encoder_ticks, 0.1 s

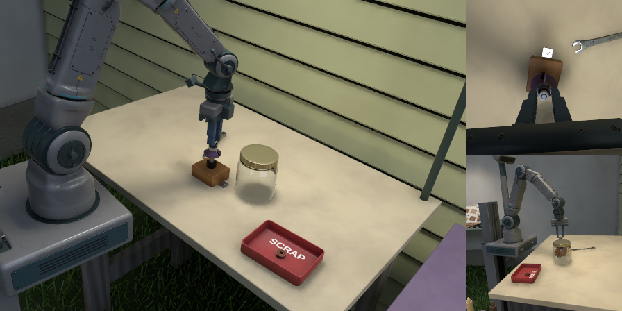R joints -5 17 -14 118 6 45 57, 478 -51 131, 1 1 -100, 94 35 1, 22. Torso joints 588. Base. Camera -291 -865 763, 62 59 -52, 73 -67 11
1996,2242,1894,3395,2117,2557,2692,22,588,0,0,2048

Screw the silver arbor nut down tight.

2048,2240,1953,3394,2095,2558,2411,22,588,0,0,2048
